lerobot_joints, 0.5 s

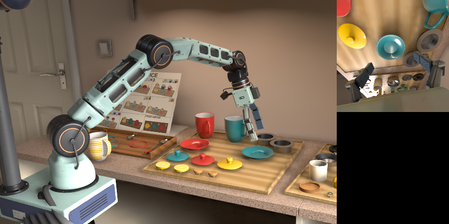R joints 34 49 15 60 -29 64 -113, 612 -367 898, 5 -30 -95, 99 16 0, 129. Torso joints 258. Base. Camera -829 -866 1411, 82 50 -27, 50 -86 -6
{"j1.pos": 33.9, "j2.pos": 49.3, "j3.pos": 14.7, "j4.pos": 60.3, "j5.pos": -29.0, "j6.pos": 63.8, "j7.pos": -113.1, "grip.pos": 93, "t1.pos": 258.3, "forward.pos": 0.0, "left.pos": 0.0, "turn_left.pos": 0.0}

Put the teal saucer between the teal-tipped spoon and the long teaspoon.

{"j1.pos": 34.5, "j2.pos": 51.4, "j3.pos": 15.4, "j4.pos": 64.1, "j5.pos": -31.4, "j6.pos": 58.8, "j7.pos": -110.1, "grip.pos": 93, "t1.pos": 258.1, "forward.pos": 0.0, "left.pos": 0.1, "turn_left.pos": 0.0}
